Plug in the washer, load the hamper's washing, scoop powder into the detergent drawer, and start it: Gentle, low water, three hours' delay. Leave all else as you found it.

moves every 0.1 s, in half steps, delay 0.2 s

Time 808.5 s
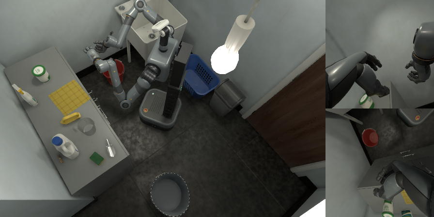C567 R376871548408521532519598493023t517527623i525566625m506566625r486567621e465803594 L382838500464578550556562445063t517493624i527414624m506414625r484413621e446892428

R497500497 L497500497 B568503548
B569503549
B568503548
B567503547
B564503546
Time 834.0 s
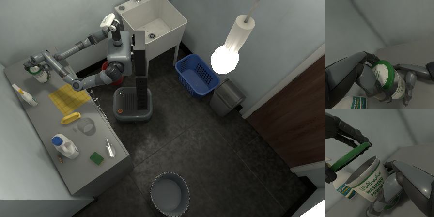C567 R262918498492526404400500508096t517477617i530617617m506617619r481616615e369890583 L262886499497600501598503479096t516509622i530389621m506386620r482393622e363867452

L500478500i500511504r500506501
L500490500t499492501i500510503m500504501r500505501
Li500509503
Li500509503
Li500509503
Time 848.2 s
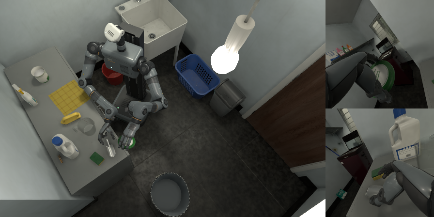C567 R420909354539553424411500455067t517505624i527589625m506589625r487540567e366889469 L462832335480587454534550579096t517509622i530389621m506387621r482394621e519873418

Rt500504500i500498500m500497500r500500499
Rt500498500i500499500m500499501r500500501
R500498500 Lt498493501i500508503
hold
R500498500
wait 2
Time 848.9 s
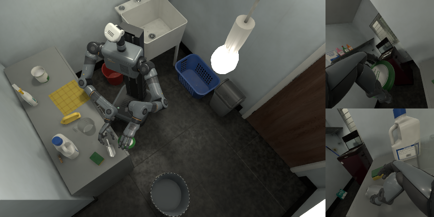C567 R420908354538553425411500455065t517506624i527588625m506587625r487540567e366889468 L462832335480587454534550579096t516510622i530389621m506387621r482394621e519873418

R492514503t500505500i500495500m500495500
R486530503t500507500i499490500m500492500
R484538502t500511500i499489500m500488500
R486536503t500511500i499489500m500488500
R490532502t500510500i499495500m500494500
R494530502t500502500i500495500m500496500
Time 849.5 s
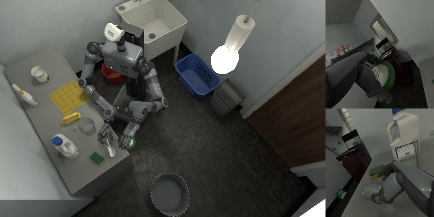C567 R418914354538553425411500455046t517515624i526577625m506577625r487540567e365891471 L462832335480587454534550579096t516510622i530389621m506387621r482394621e519873418

R496530501t500503500
R496528501t500501499i500497499m500497499r500500499
R498522501t500508498i500495499m500495498r500500498
R498518501t500501500i500501500m500500499r500500499
R498512501i500501501r500500501
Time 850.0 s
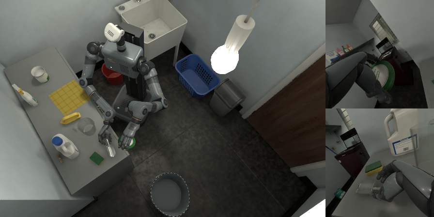C567 R416922355538553425411500455031t517522623i526570624m506570625r487540567e366894472 L462832335480587454534550579096t516510622i530389621m506387621r482394621e519873418

R500508500m500502501r500500501
hold
hold
hold
Rt500503500i500495499m500497500
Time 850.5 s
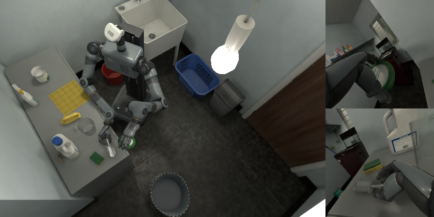C567 R416925355538553425411500455031t517523624i526570625m506570625r487540567e367894473 L462832335480587454534550579096t516510622i530389621m506387621r482394621e519873418

Rt500505500i499493499m500495500
Rt500505500m500495500
Rt500505500i500496500m500495500
Ri500496500m500495500
Rt500504500i500496500m500495500
Rt499504500i500496500m500495500
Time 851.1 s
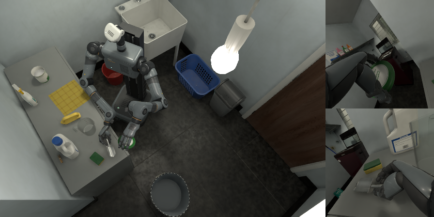C567 R416925355538553425411500455017t517529624i525562624m506563625r487540567e367894473 L462832335480587454534550579096t516510622i530389621m506387621r482394621e519873418

Rt499504500i500496500m500495500
Rt500505500i500496500m500495500
Rt501500500i500496500m500499500
Ri500496500
Rt500499499i500495500
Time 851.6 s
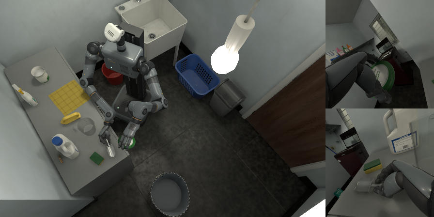C567 R416925355538553425411500455008t517533624i524556625m506558625r487540567e367894473 L462832335480587454534550579096t516510622i530389621m506387621r482394621e519873418

Rt500509498i500498499m500495498r500500499
Rt501516496i500497498m500492497r500500497
Rm500493497
Rt501514495i500496498m500492496r500500497
Rt500513496m500491496r500500497
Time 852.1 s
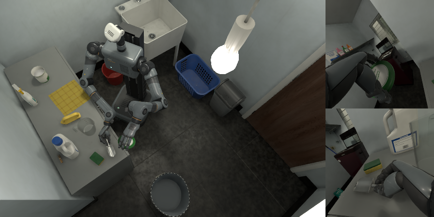C567 R416925355538553425411500455004t518536623i524554624m506558625r487540564e367894473 L462832335480587454534550579096t516510622i530389621m506387621r482394621e519873418

Rt500512496r500500497
Rr500500497
Rt501516494i500495498m500489495r500500497
R500496500t502526488i499490495m500484491r500501498
R500492500t504532484i499486494m500481489r500501498
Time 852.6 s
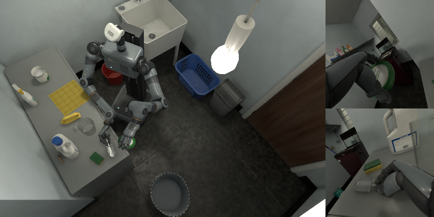C567 R416925355539553425411500455003t517536623i524553623m506558625r487540560e367894473 L462832335480587454534550579096t516510622i530389621m506387621r482394621e519873418

R500484500
R500478500m500480488r500501498e502506506
R503466501t503530485
R507454502m500479488r500501499
R511436500
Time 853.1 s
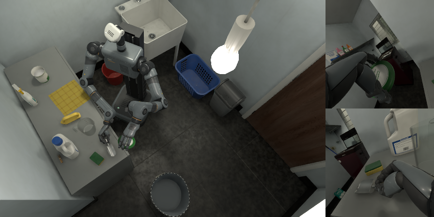C567 R416920355539553425411500455000t518538622i524551623m506558625r487542557e367895473 L462832335480587454534550579096t516510622i530389621m506387621r482394621e519873418

R511422502e495482485
R516410503e495478481
R516402503e500476477
R516398503e503474473 Lt500492501
R513396502e505470473
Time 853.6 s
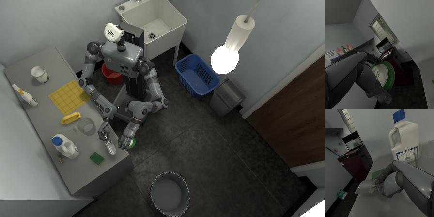C567 R420899355539553425411500455000t518538622i524551623m506558625r486542556e366890469 L462832335480587454534550579096t516510622i530389621m506387621r482394621e519873418

R511398502e507468472
R509402501e507466472
R507414502e506468475
R504428501e498464477
R500458500e495474485
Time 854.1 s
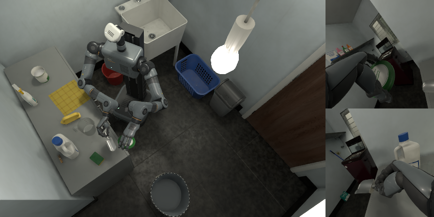C567 R423873355539553425411500454000t518538622i524551623m506558625r486542556e368881462 L463832335480587454534550579096t517509622i530389621m506387621r482394621e519873418

R498486501e496488495
Rt502529486i499490495
hold
Lt498493501i500508503
hold
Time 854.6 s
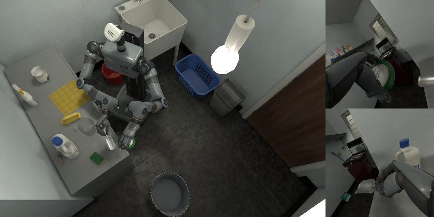C567 R423867355538553425411500455000t518538622i524551623m506558625r486542556e367878460 L462832335480587454534550579096t517509622i530389621m506387621r482394621e519873418

Rm500478487 B500500498
B500500492
B500500482
B500500472
L494500500 B500500463
R496498501 B500500455
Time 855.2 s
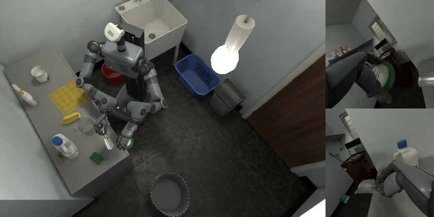C567 R416867357535553423409500459000t518538622i524551623m506558625r486542556e365878463 L455832334478586455538550578096t516510622i530389621m506387621r482394621e515873415

R496498501 L496498501 B500500447
B500500441
B500500435
R499500503 B500500430
L496500501 B500500425
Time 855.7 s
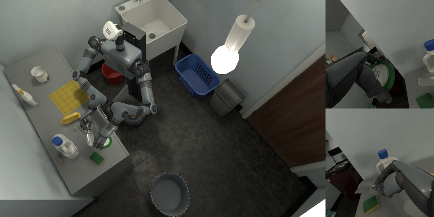C567 R384867366519553418403500477000t518538622i524551623m506558625r486542556e355878481 L417832337469587460553550569096t516510622i530389621m506387621r482394621e493873403

B500500420
R499498503 L499498503 B500500417
Rt501529486m500478486 B500500416
B500500416
B500500417
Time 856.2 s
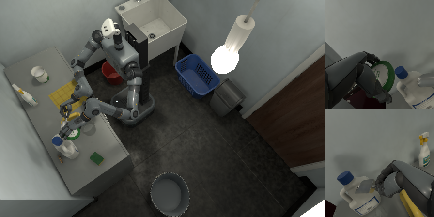C567 R342867392494553416400500507000t518538622i524551623m506558625r486542556e348878510 L365832354459587471570550551096t516510622i530389621m506387621r482394621e457873396

B500500419
Rt501530485m500477485 B500500421
Rt501531484m500476485 B500500425
Rt502532484i499489495 B500500429
Rt502533483m500475484 B500500435
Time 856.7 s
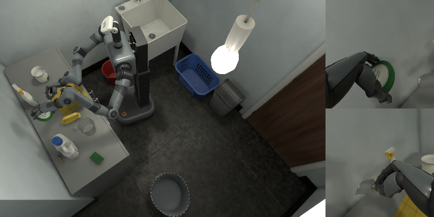C567 R310867429470553421407500536000t517538622i524551623m506558625r486542556e350878540 L321832386453587484582550528096t516510622i530389621m506387621r482394621e421873398

Ri499489494 B500500442
R501500497t503534482m500474483 L504500499 B500500449
Ri499486492 B500500457
Rt503536480 B500500466
Rt504536480i499486493m500473482 L501500497 B500500475
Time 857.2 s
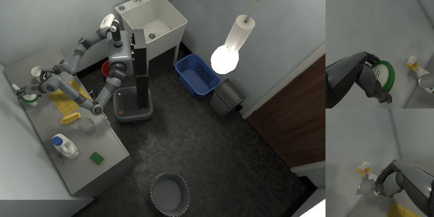C567 R294867460454553429416500554000t517538622i524549622m506558625r486542556e357878560 L296832415450587494586550510096t516510622i530389621m506387621r482394621e396873407

R503498497i499486493 B501500483
Rt505538478i499486492m500473481 L502500495
Rt505539477m500472481
Rt505540476i499486491
hold
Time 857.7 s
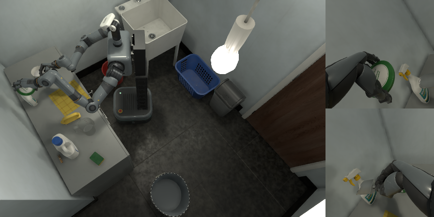C567 R291867468450553432419500559000t516538622i524547621m506558625r486542556e359878565 L290832423450587497586550505096t516510622i530389621m506387621r482394621e390873410

hold
hold
R500500500
Rt506540476m500471480
hold
hold
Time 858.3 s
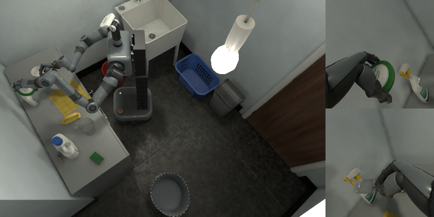C567 R291867468450553432419500559000t516538622i523546621m506558625r486542556e359878564 L291832423450587497586550505096t516510622i530389621m506387621r482394621e391873410

R487498511508494499500
R474496522516486498500
R465494532524482496500
R460492536528480496500
R460490536530480495500
R464486534530482494500
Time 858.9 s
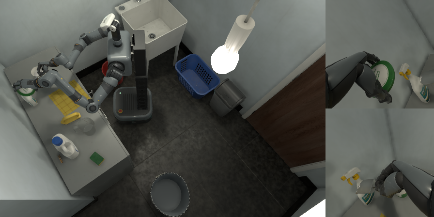C567 R286867473458563435414495550000t516538622i523546621m506558625r486542556e356873570 L291832423450587497586550505096t516510622i530389621m506387621r482394621e390873410

R467484533531484491500
R469482532531486491500e480444509
R471480532531488491500e482444504
R473478531533488490500
R474478529535490490500
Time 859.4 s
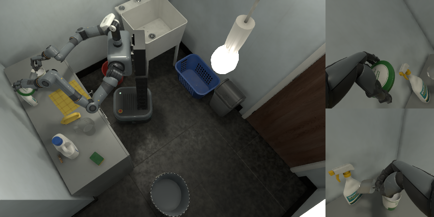C567 R277864482473582450406489533000t516538622i523546621m506558625r486542556e351861573 L291832423450587497586550505096t516510622i530389621m506387621r482394621e390873410

R478478527535492490500
R479480525533492490500
R478480527533492490500
R478480527534494488500
R480482526534494488500
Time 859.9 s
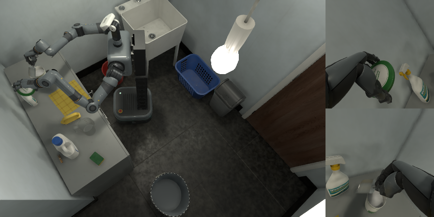C567 R270859490485596476403490521000t516538622i523546621m506558625r486542556e349847567 L291832423450587497586550505096t516510622i530389621m506387621r482394621e390873410

R481486524535494490500
R482492526535496490500t507540477m500471479
R480504522531496491500
R481518518527496492500
R484526514523498494500
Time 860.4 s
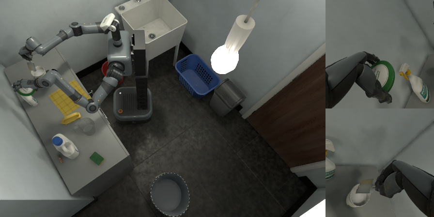C567 R265856499497600507401496514000t516538622i523546621m506558625r486542556e350836556 L291832423450587497586550505096t516510622i530389621m506387621r482394621e390873410

R489528510518498496500
R493518505509498497500
R497506503504500499500
hold
hold
